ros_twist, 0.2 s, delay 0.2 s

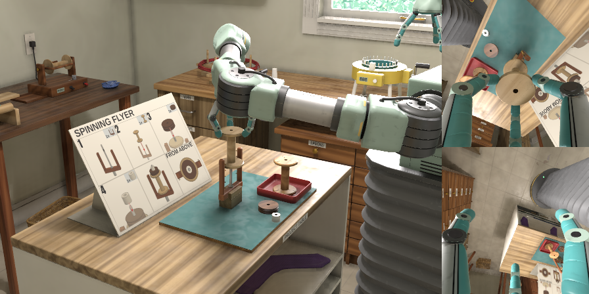R 306 -424 413, 0 0 -100, 0 100 0, 142, tips 0 -82 147, 71 41 147, -71 41 147. L 560 180 234, 0 0 -100, 25 97 0, 63, tips 0 40 146, 34 -19 146, -34 -19 146. Base. Camera -394 1289 745, 62 -70 -36, -75 -67 0

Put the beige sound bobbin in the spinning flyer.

right_twist: {linear: {x: 0.000, y: 0.000, z: 0.000}, angular: {x: 0.00, y: 0.00, z: 0.00}}
right_gripper: {position: 0.142}
right_thumb: {thumb_x: 0.000, thumb_y: 0.000, thumb_z: 0.000}
right_index: {index_x: 0.000, index_y: 0.000, index_z: 0.000}
right_middle: {middle_x: 0.000, middle_y: 0.000, middle_z: 0.000}
left_twist: {linear: {x: 0.000, y: 0.000, z: -0.049}, angular: {x: 0.00, y: 0.00, z: 0.00}}
left_gripper: {position: 0.048}
left_thumb: {thumb_x: 0.000, thumb_y: 0.053, thumb_z: 0.013}
left_index: {index_x: 0.068, index_y: -0.035, index_z: 0.023}
left_middle: {middle_x: -0.068, middle_y: -0.040, middle_z: 0.022}
cmd_vel: {linear: {x: 0.000, y: 0.000}, angular: {z: 0.00}}
